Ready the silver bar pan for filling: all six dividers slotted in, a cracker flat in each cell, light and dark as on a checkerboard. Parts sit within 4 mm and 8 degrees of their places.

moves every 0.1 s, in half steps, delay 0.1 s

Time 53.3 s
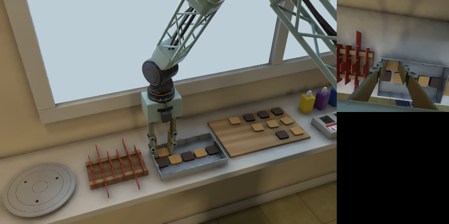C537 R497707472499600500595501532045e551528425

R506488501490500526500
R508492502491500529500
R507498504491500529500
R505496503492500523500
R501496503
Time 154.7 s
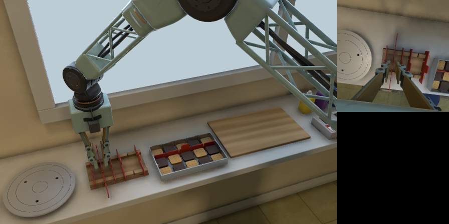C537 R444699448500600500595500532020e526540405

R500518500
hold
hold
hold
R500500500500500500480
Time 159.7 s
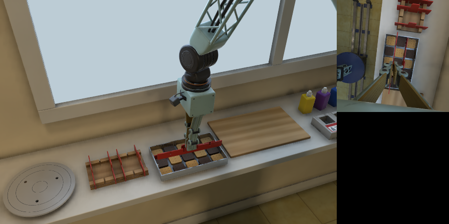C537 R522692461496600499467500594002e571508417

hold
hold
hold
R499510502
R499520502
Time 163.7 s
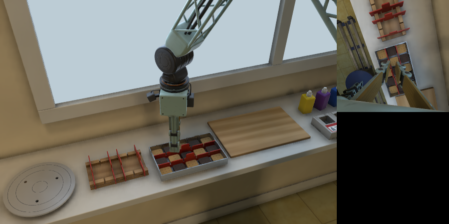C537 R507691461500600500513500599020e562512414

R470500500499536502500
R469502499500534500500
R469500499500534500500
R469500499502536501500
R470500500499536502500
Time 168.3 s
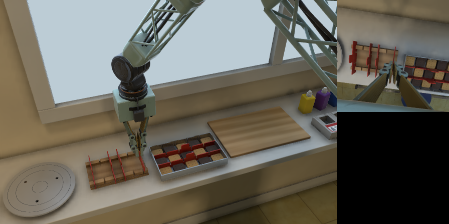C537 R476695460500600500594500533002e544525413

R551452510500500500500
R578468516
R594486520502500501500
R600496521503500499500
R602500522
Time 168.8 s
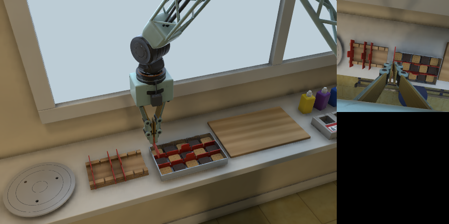C537 R492683463498600501594502533002e558513411

R602500522502500496500
R600500521504502497500
R600502521505502496500
R600504521505500496500
R597510519504500497500
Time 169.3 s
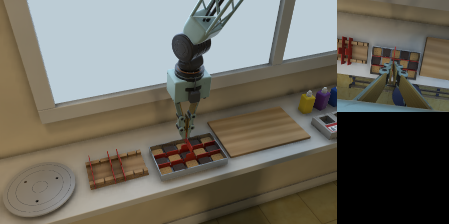C537 R520684469496600505595502532002e573505414

R578524516
R553536511
R526536507
R508524502
R500512500
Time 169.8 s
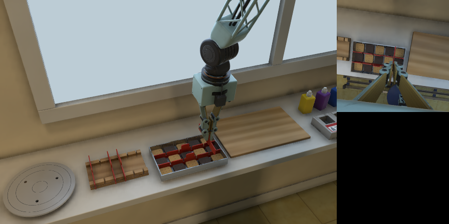C537 R538690472497600506595501532002e580505420

hold
hold
hold
R499510502
R499520502
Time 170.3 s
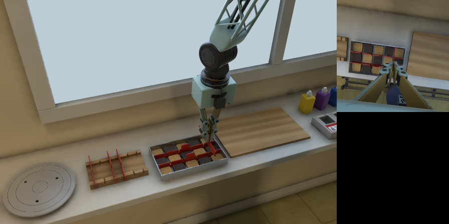C537 R538692472497600506595500532002e579506421

R499524502
R500520500
R499516497
R500514496
R502512496
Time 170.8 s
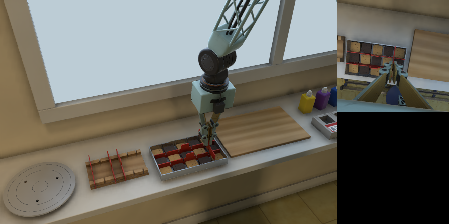C537 R538697472497600506595500532002e576509424

R500514500498500499500
R498518504495500497500
R497522505490500497500
R500522504492500498500
R501518503496500500500
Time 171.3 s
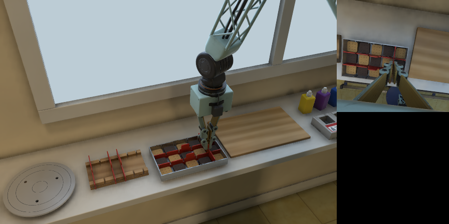C537 R538702473499600502595500533002e574513428

R500510500
hold
hold
R500502500500500500510
R500502500500500500508
hold
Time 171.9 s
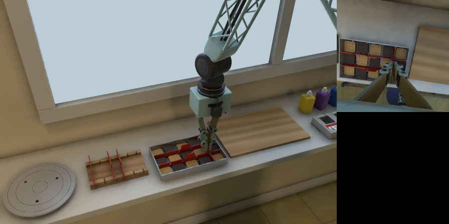C537 R538704473500600500595500533002e573515430

hold
hold
hold
R500486500
R498470499
R496452498
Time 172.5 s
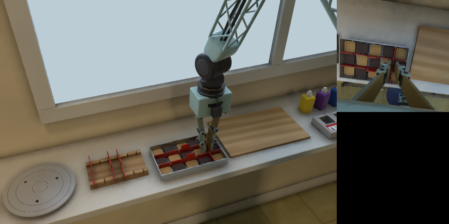C537 R538703473500600500595500533014e574515430

R488448498500500500506
R459456491
R429472484
R407488478
R397498475
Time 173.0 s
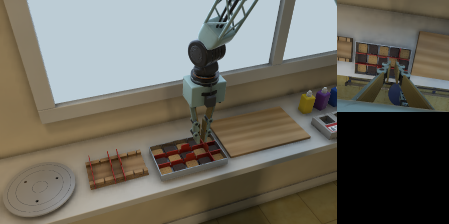C537 R529692471499600500595500532014e574509422

R394502473
R394500473
R394500473
R393502475
R393502475
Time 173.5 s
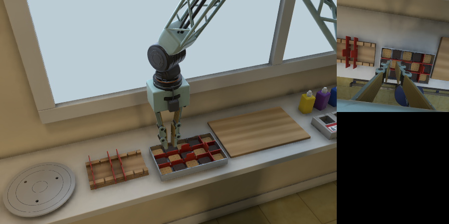C537 R501691464501600500595499532020e558516415

R393502475
R395500474
R395502474
R407504478
R423508482
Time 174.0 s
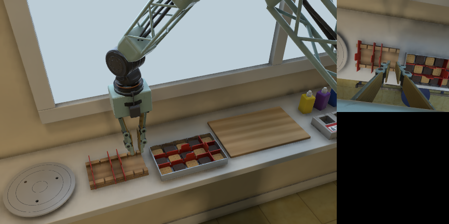C537 R472691457501600500595499532020e542525410

R453512490
R478514495
R494508499
hold
hold
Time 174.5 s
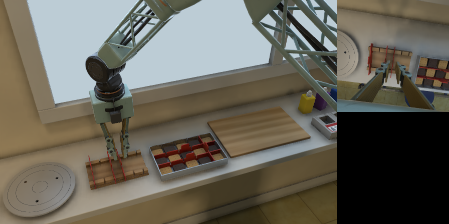C537 R460694454501600500595499533020e536531408

hold
R500510500500500500500
R500522500
R500536500
R500540500
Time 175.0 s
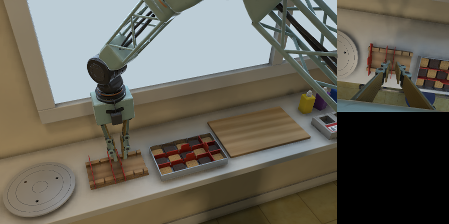C537 R460696454500600500595500532020e535532409

R500532500
R500518500
R500506500
R500502500
hold
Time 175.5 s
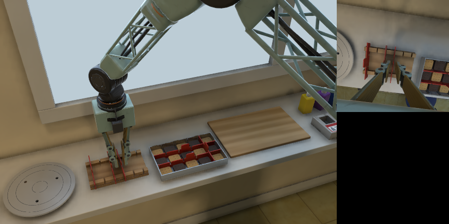C537 R460703454500600500595500533020e533536410

R500500500500500500480
hold
hold
hold
hold
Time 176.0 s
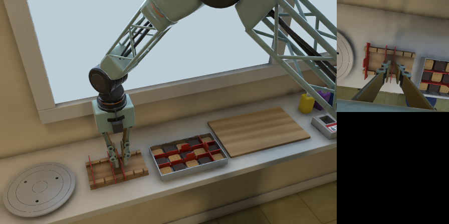C537 R460703454500600500595500533011e533536410

hold
hold
hold
R500490500
R500478500
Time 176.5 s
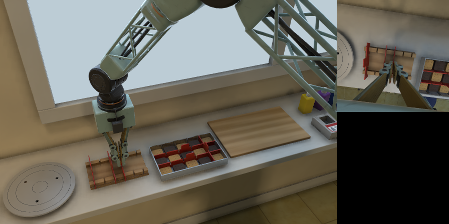C537 R460703454500600500595500533002e533536410

R501456498
R503442499
R512432502
R526436507
R557454513500500500500
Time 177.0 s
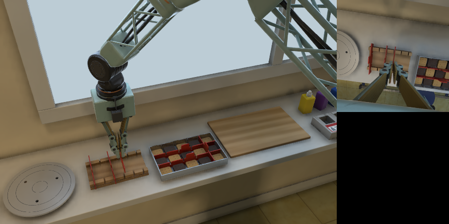C537 R461690454499600501595500533002e538528407

R586474518
R602488522503500499500
R604496523
R606500522502500496500
R606500524504500497500
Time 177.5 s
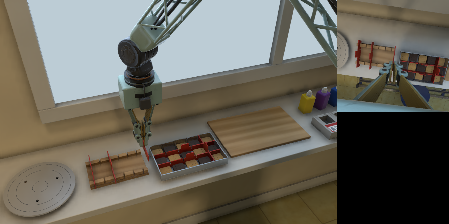C537 R483683459497600502594502533002e553515408

R604498523
R605500521504500497500
R606504524
R602510522504500497500
R583524519
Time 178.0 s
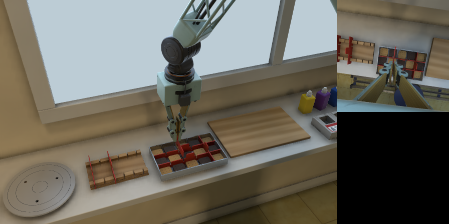C537 R512684465496600505594502533002e569506412

R559536512
R532536508
R510528503
R500514500
hold
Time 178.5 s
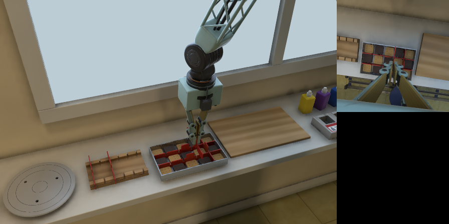C537 R526691468497600506594501533002e573507418

hold
hold
hold
R500510500
R500522500500502500500
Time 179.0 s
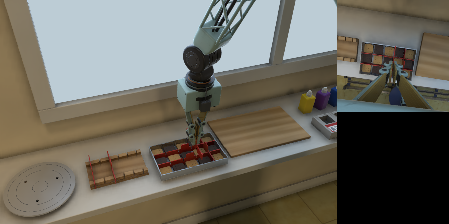C537 R526692468497600506594500533002e572508418

R500524500
R500520500
R501516498
R500516496
R500512496
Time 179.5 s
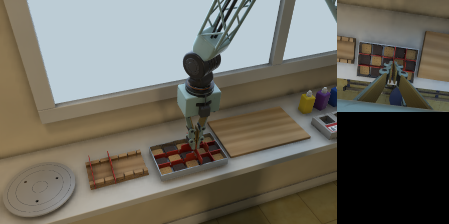C537 R526697468498600506595500532002e570511420

R500514500498500499500
R501518503493500496500
R500524504490500497500
R498524504494500499500
R499518502497500501500
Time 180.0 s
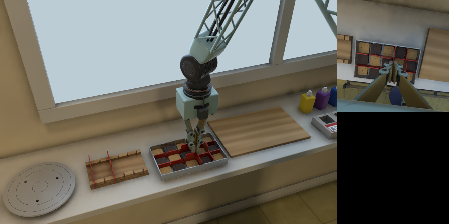C537 R526702468500600501595500532002e567515424

R499510502
hold
R500502500
hold
R500502500500500500510
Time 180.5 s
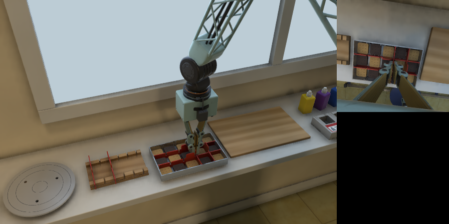C537 R526704469500600500595500532002e566517426

R499502502500500500508
hold
R500500500
hold
hold
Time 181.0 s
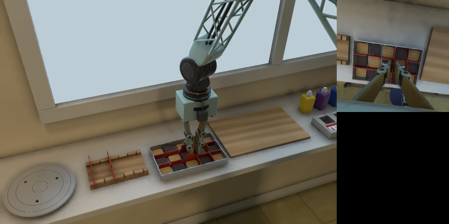C537 R526704469500600500595500532014e566517426

R500486500
R500472500
R498456499
R489450499498500499506
R464454491
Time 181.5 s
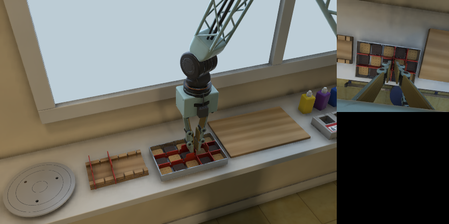C537 R526699469499600500595500532014e569514423

R437472486
R413488479
R401496477
R395500474
R397502475
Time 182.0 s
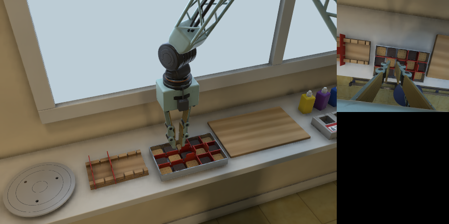C537 R508691465501600500595499532020e561514417

R399500476501500503500
R397502475
R397500475
R397502475
R399502476
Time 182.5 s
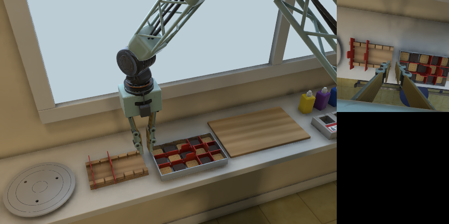C537 R479691458502600500595498532020e546522411

R401504477
R410504480
R427508483
R457512490
R481514497
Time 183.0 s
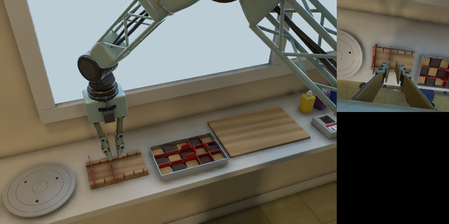C537 R455692452502600500595498532020e533533406

R496508500
R500504500
hold
hold
R500508500
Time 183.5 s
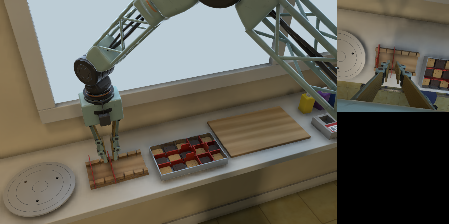C537 R452694451500600500595500532020e531535406

R500520500
R500534500
R500540500
R500532500
R500518500
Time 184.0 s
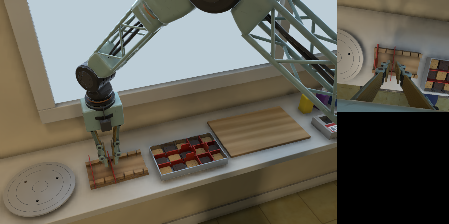C537 R452700451500600500595500532020e529538408

hold
hold
hold
R500500500500498500480
hold
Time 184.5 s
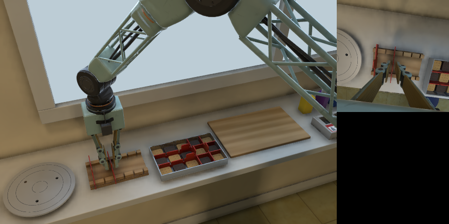C537 R452703451500600500595500532020e529539408

R500500500500500500500
hold
hold
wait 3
R500492500
R500480500
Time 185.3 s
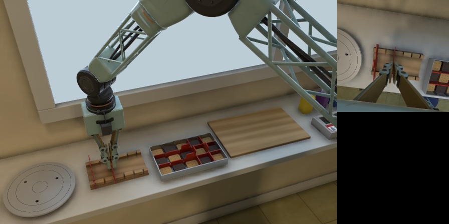C537 R452703451500600500595500533002e529539408

R501460498
R503444499
R508434502
R520436504
R550450509
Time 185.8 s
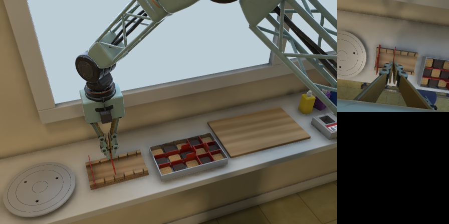C537 R453689452499600501595500533002e533532406

R578468516502500501500
R595486523
R600494521503500499500
R600500521
R601500519503500495500
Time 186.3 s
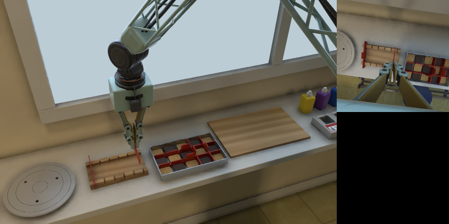C537 R476683456497600502594502533002e548518406

R602500522505500496500
R600500521
R600504521504502497500
R596510521
R578524516502500496500
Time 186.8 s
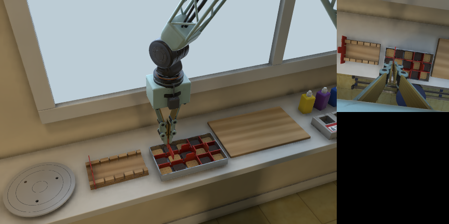C537 R504684462496600506595502532002e563509409

R555536512
R528534507
R508522502
R500512500
hold
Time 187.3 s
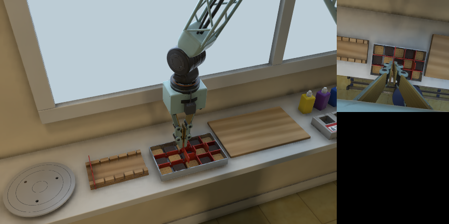C537 R514691464498600506595500532002e566509414

hold
hold
R499510502
R499520502
R499524502
